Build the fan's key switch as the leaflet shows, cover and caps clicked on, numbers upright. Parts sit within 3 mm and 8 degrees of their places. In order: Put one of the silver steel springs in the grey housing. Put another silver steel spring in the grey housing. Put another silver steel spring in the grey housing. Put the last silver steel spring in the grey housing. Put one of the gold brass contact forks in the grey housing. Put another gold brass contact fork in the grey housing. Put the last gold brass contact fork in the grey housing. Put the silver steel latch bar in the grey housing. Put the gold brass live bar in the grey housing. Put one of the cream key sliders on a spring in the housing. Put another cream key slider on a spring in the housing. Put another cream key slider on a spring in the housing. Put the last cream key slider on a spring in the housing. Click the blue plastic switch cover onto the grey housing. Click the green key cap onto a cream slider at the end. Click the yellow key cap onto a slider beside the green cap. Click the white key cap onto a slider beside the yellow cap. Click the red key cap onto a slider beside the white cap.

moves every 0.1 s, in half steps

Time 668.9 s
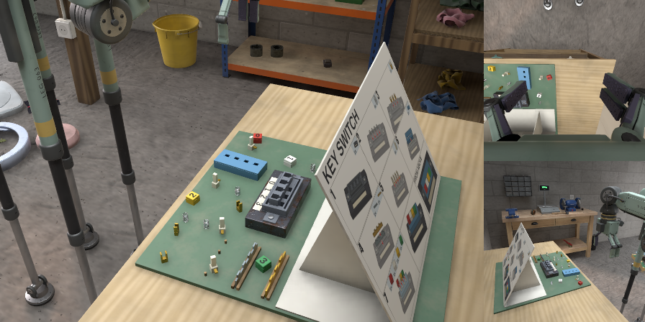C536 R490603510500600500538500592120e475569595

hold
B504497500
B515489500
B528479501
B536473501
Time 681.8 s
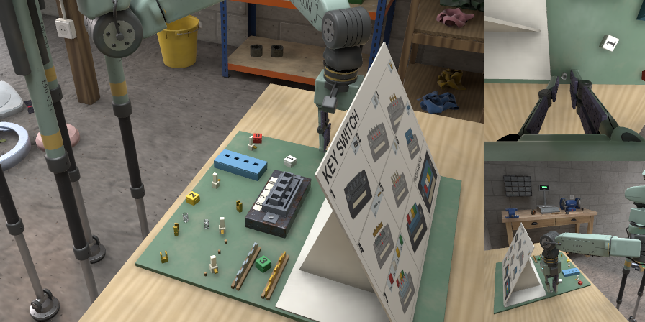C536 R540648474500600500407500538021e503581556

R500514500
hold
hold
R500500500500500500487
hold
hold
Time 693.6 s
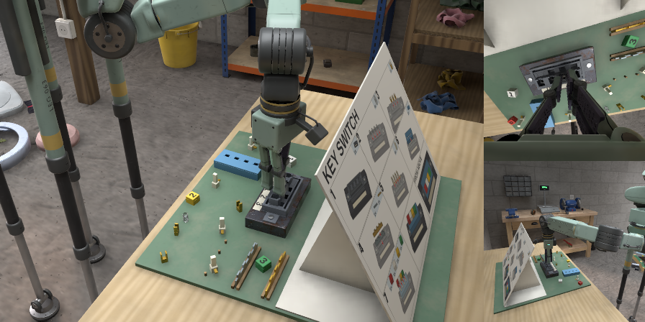C536 R509640431500600500439500421009e507580521

R506502495
R505504497
hold
hold
R503506497
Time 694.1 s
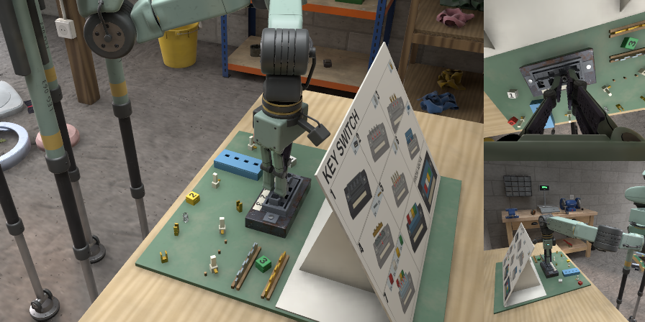C536 R509640430500600500439500421009e507580521

hold
hold
R499504502
R496504505
R493504508
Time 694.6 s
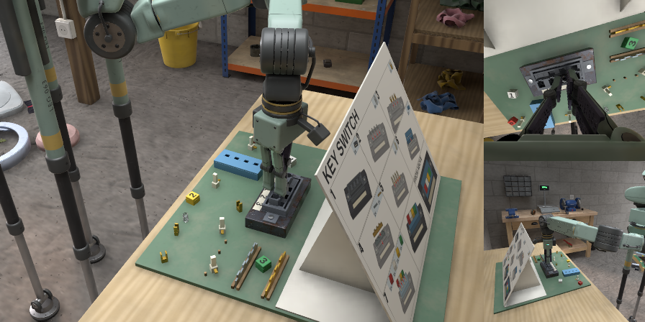C536 R509640431500600500439500421009e507580521

R494504506
R496504505500500500500
R498506501
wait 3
R498504501
R496502499
hold
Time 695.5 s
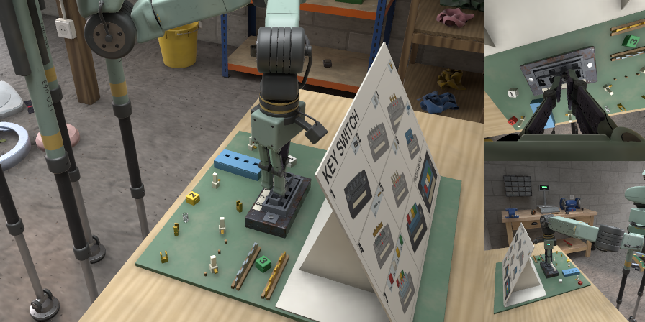C536 R509640431501600500439500420008e507580522

R494502498
R494504500
hold
R494506500
hold
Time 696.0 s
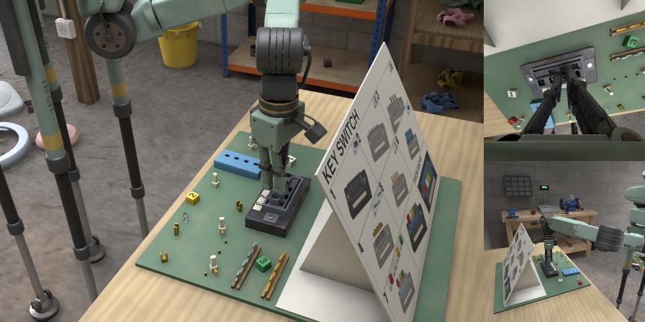C536 R509640431501600500440501420009e507579522

hold
R496504499
R498504499
R498504501
hold
R495504503
hold
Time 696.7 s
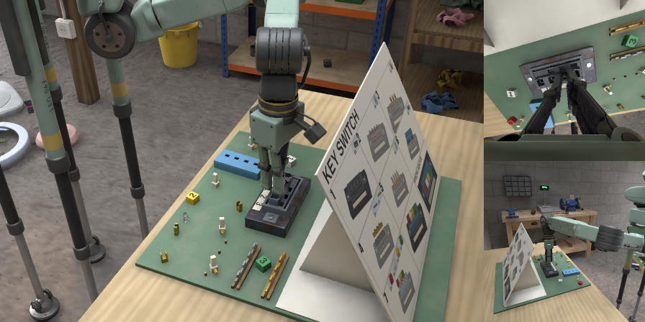C536 R508640431501600500439500420008e507580522

R496506501
hold
hold
R497504503
hold
R497502503
R496502505
R496504505
hold
R497506503
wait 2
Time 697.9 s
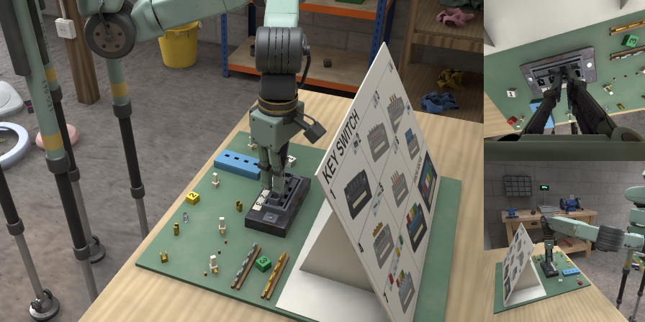C536 R508640431501600499439500420008e507579522

R498504501
hold
R498502501
R497502503
R497504503
hold
R497506503
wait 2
R498504501
hold
R498502501
R497502503
R497504503
hold
R497506503
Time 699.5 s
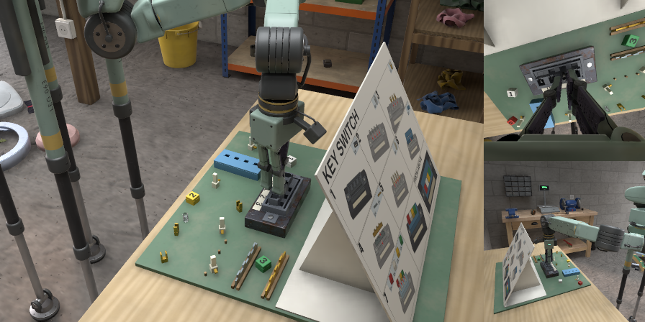C536 R508640431501600499439500420008e507579522

hold
hold
R498504501
hold
R498502501
R497502503
R497504503
hold
R497506503
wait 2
